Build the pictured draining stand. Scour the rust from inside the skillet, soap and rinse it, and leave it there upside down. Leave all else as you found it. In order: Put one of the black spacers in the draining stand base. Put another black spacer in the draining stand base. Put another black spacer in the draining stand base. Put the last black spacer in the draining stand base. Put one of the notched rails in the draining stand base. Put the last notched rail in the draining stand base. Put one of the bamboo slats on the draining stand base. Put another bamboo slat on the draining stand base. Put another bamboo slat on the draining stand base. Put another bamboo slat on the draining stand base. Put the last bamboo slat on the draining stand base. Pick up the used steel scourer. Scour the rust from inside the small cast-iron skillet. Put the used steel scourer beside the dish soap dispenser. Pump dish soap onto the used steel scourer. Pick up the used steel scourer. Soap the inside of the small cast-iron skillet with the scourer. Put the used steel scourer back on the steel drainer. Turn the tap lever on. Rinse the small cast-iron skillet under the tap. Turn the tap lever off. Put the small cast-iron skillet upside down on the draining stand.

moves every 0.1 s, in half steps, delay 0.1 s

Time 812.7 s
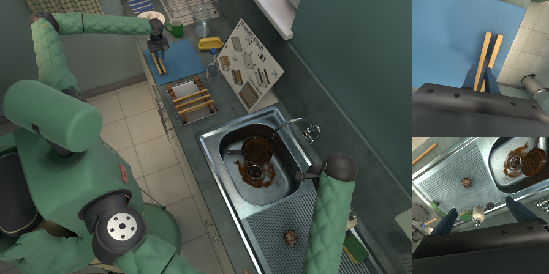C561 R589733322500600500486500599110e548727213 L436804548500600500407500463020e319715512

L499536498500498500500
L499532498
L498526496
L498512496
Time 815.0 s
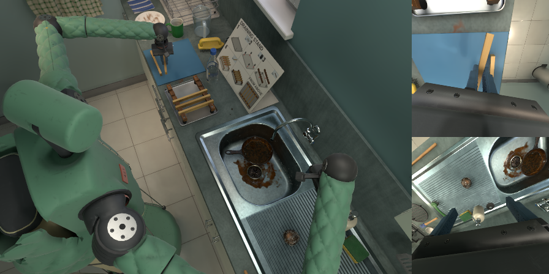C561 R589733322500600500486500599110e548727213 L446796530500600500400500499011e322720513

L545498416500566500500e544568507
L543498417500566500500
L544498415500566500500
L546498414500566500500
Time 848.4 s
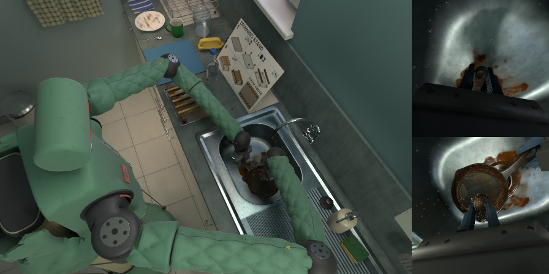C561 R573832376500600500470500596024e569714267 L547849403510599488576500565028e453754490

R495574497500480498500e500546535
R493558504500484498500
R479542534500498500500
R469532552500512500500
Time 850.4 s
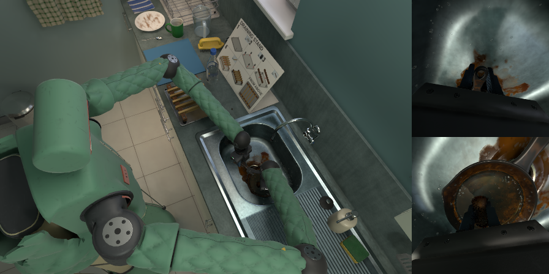C561 R572850375500600500514500599024e568725272 L547849403510599488576500565028e452754489

R499498512502520500500
R489498460502520500500
R479498427500520500500
R475498428500520500500
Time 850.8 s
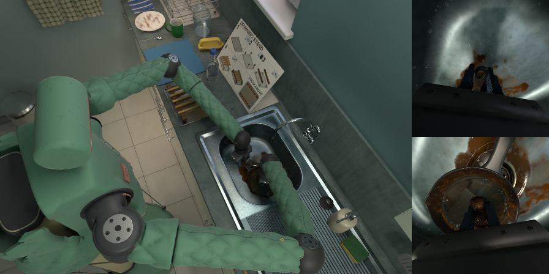C561 R572850375500600500528500596024e568726267 L547849403510599488576500565028e453754489

R492498482500522500500e499508498
R516498545500520500500e505514555
R528498577498520500500e506518582
R529500565500520500500
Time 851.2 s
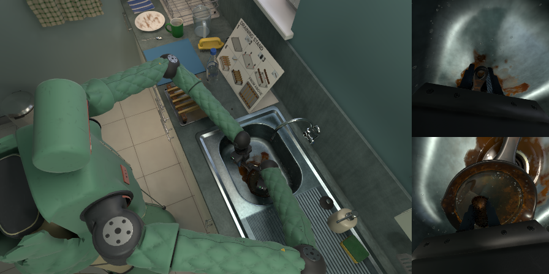C561 R572850376500600500541500591024e568727271 L547849403510599488576500565028e452754489

R505498512500520500500
R477498459500520500500
R456498429500520498500e495500447
R455498433500520500500
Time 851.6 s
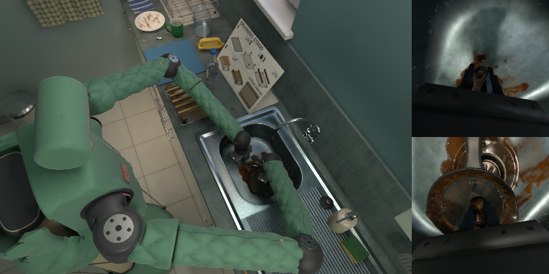C561 R572850376500600500554500584024e567727267 L547849403510599488576500565028e453754489

R488498483500520500500
R528500536500520500500
R552498565500520500500e505520571
R553498559500520500500e504514567
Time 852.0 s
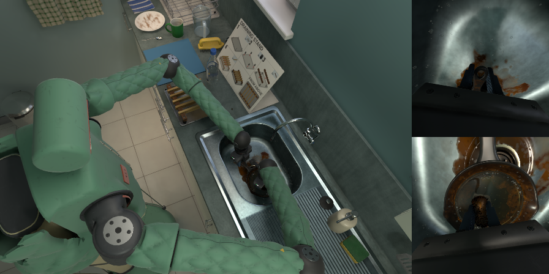C561 R572850376500600500566500575024e568729270 L547849403510599488576500565028e453754489

R511498513500520500500
R467498465500520498500
R464498460
R482498481500504500500
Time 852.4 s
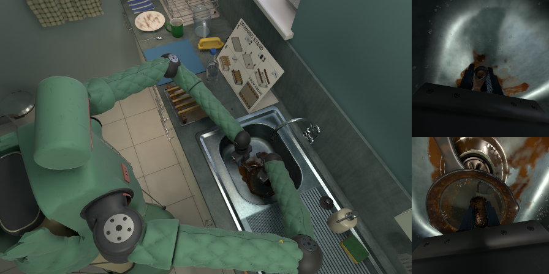C561 R573850377500600500576500565024e567729268 L547849403510599488576500565028e453754489

hold
hold
R469498476500508500500
R448498460500516500500e495506470
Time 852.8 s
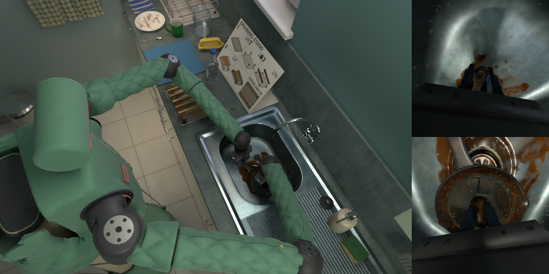C561 R572850376500600500576500565024e567729267 L547849403510599488576500565028e453754489

R483500484500520500500e499508498
R537498526500520500500e503512538
R569498546500520500500e503514552
R566498539500520500500e502516550
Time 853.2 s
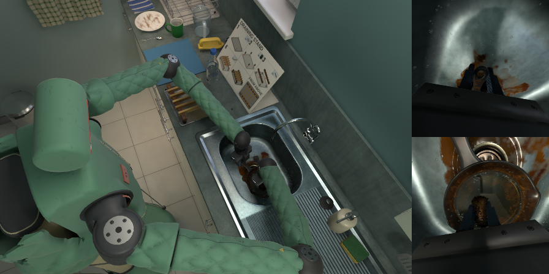C561 R572850376500600500585500553024e567730269 L547849403510599488576500565028e453754489

R515498508500520500500e500512518
R455498474500520498500e497510487
R421498460500520498500e495510470
R424498467500520500500e495512478
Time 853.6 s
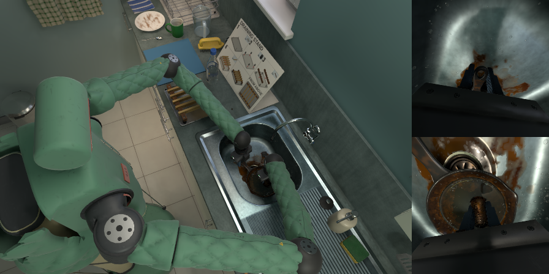C561 R572850377500600500592500540024e567730267 L547849403510599488576500565028e453754489

R480498491500520500500e498512501
R539498508500518500500e500510516
R543498478496512499500e499504498
R514500435492504498500e496496466
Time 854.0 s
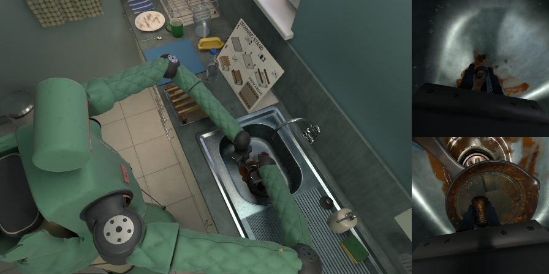C561 R571850375500600500596500528024e567730265 L547849403510599488576500565028e453754489

R496498425e494496457
R499498446498494500500e495498470
R526498478498460500500e500498500
R551500500498424500500e506492526
